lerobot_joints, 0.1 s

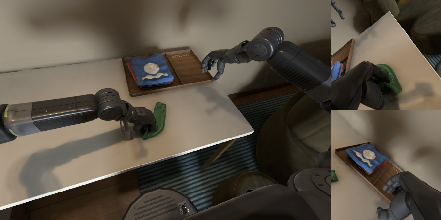R joints 51 74 -37 110 73 -60 21, 503 -319 953, 8 9 -99, 97 21 10, 43, tips 15 18 124, 21 76 125, 4 76 125, -13 76 122, -28 79 109. L joints 86 24 -100 106 74 -49 6, 394 -14 805, -1 8 -100, -19 98 8, 21, tips 15 -29 124, 21 -65 125, 4 -65 125, -13 -66 122, -27 -68 109. Torso joints 242. Base. Head -17 49. Camera 109 14 1325, 56 -22 -80, -30 -95 5
{"right_j1.pos": 50.9, "right_j2.pos": 73.5, "right_j3.pos": -37.5, "right_j4.pos": 109.6, "right_j5.pos": 73.2, "right_j6.pos": -60.4, "right_j7.pos": 20.9, "right_grip.pos": 45, "right_thumb_x.pos": 15.1, "right_thumb_y.pos": 17.7, "right_thumb_z.pos": 124.2, "right_index_x.pos": 21.4, "right_index_y.pos": 75.9, "right_index_z.pos": 125.2, "right_middle_x.pos": 4.1, "right_middle_y.pos": 76.1, "right_middle_z.pos": 125.2, "right_ring_x.pos": -13.0, "right_ring_y.pos": 76.4, "right_ring_z.pos": 121.6, "right_little_x.pos": -27.6, "right_little_y.pos": 78.6, "right_little_z.pos": 109.1, "left_j1.pos": 85.6, "left_j2.pos": 24.2, "left_j3.pos": -99.6, "left_j4.pos": 105.9, "left_j5.pos": 74.4, "left_j6.pos": -49.0, "left_j7.pos": 5.9, "left_grip.pos": 22, "left_thumb_x.pos": 14.8, "left_thumb_y.pos": -28.6, "left_thumb_z.pos": 124.1, "left_index_x.pos": 20.8, "left_index_y.pos": -64.9, "left_index_z.pos": 125.2, "left_middle_x.pos": 4.1, "left_middle_y.pos": -65.1, "left_middle_z.pos": 125.2, "left_ring_x.pos": -12.9, "left_ring_y.pos": -65.7, "left_ring_z.pos": 121.6, "left_little_x.pos": -27.4, "left_little_y.pos": -67.6, "left_little_z.pos": 109.3, "t1.pos": 242.0, "forward.pos": 0.0, "left.pos": 0.0, "turn_left.pos": 0.0, "pan.pos": -17.3, "tilt.pos": 48.7}

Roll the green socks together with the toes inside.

{"right_j1.pos": 50.8, "right_j2.pos": 73.6, "right_j3.pos": -37.4, "right_j4.pos": 109.7, "right_j5.pos": 73.2, "right_j6.pos": -60.2, "right_j7.pos": 21.0, "right_grip.pos": 45, "right_thumb_x.pos": 15.2, "right_thumb_y.pos": 17.7, "right_thumb_z.pos": 124.2, "right_index_x.pos": 21.3, "right_index_y.pos": 75.4, "right_index_z.pos": 125.2, "right_middle_x.pos": 4.1, "right_middle_y.pos": 75.7, "right_middle_z.pos": 125.2, "right_ring_x.pos": -12.9, "right_ring_y.pos": 75.9, "right_ring_z.pos": 121.6, "right_little_x.pos": -27.6, "right_little_y.pos": 78.1, "right_little_z.pos": 109.1, "left_j1.pos": 88.0, "left_j2.pos": 19.9, "left_j3.pos": -100.6, "left_j4.pos": 103.3, "left_j5.pos": 76.9, "left_j6.pos": -55.2, "left_j7.pos": 7.1, "left_grip.pos": 23, "left_thumb_x.pos": 15.1, "left_thumb_y.pos": -29.3, "left_thumb_z.pos": 124.1, "left_index_x.pos": 20.7, "left_index_y.pos": -65.1, "left_index_z.pos": 125.2, "left_middle_x.pos": 4.1, "left_middle_y.pos": -65.2, "left_middle_z.pos": 125.1, "left_ring_x.pos": -12.9, "left_ring_y.pos": -66.0, "left_ring_z.pos": 121.5, "left_little_x.pos": -27.3, "left_little_y.pos": -67.0, "left_little_z.pos": 109.3, "t1.pos": 242.0, "forward.pos": 0.2, "left.pos": 0.0, "turn_left.pos": 0.0, "pan.pos": -17.2, "tilt.pos": 48.7}
